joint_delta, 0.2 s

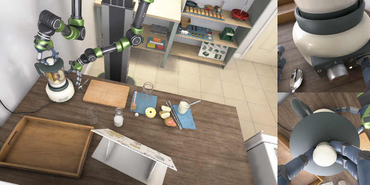R joints -2 17 121 -20 -101 -159, 548 -246 300, 0 0 -100, -87 50 0, 22, tips 0 -21 144, 12 18 146, -12 20 145. L joints -55 3 79 7 -24 92, 471 -206 61, 85 -18 -50, -32 -92 -22, 126, tips 0 75 145, 12 -74 146, -12 -74 146. Torso joints 666. Base. Camera 1220 289 1010, -63 0 -78, -15 98 12

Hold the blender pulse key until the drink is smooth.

R500500500500500500485t500530486i500474488m500472488 L499503496484504517491t500496501i500500500 B500500500
